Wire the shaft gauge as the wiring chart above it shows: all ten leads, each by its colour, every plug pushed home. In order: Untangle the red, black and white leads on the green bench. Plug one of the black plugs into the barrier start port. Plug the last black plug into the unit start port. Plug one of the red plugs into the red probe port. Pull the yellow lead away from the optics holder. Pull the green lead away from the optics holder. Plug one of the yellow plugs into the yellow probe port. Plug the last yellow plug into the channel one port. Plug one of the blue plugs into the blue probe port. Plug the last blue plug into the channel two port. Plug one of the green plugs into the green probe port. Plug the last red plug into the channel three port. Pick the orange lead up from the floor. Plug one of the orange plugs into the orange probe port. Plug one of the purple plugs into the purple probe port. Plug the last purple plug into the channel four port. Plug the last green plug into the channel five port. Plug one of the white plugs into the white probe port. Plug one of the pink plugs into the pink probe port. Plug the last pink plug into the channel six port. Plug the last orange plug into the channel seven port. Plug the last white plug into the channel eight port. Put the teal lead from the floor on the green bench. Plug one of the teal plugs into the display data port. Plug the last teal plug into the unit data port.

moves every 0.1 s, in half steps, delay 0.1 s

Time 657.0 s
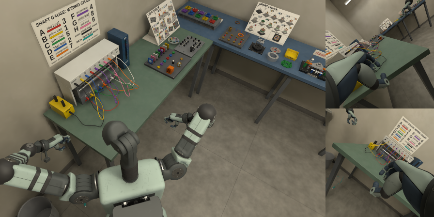C552 R534779437458591493417466545014t514521590i514558591m506537562r492534555e569693397 L390779394538591517455534417013t514479590i514442591m506463562r492466555e377697322

R502542498e500544500 L503542496e500544500
R502544498e500546502 L501546496e500546502
R500544498e500546502 L500544498e500546502
R500540498e500544500 L500540500e500544500
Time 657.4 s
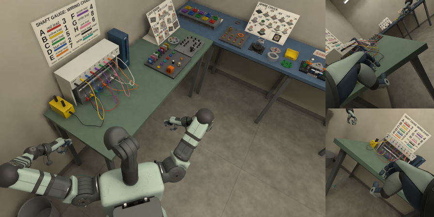C552 R534788437458591493417466545014t514521590i514558591m506537562r492534555e569702397 L390788394538591517455534417013t514479590i514442591m506463562r492466555e377706322

R500542498e500544500 L500542498e500544502
R500544498e500544502 L500542498e500544502
R500542498e500544502 L500542498e500544500
R500540498e500542500 L502540498e500544500
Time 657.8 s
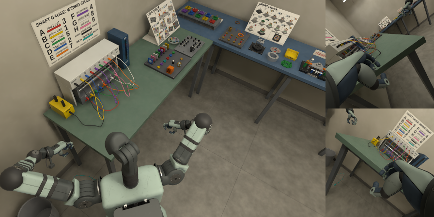C552 R534797437458591493417466545014t514521590i514558591m506537562r492534555e569712397 L390797394538591517455534417013t514479590i514442591m506463562r492466555e377715322

R500540498e500542500 L502540498e500544500
R500544498e502544502 L500542498e498544502
R502540498e500542502 L500540498e500542502
R502542498e500544502 L500542498e500544502
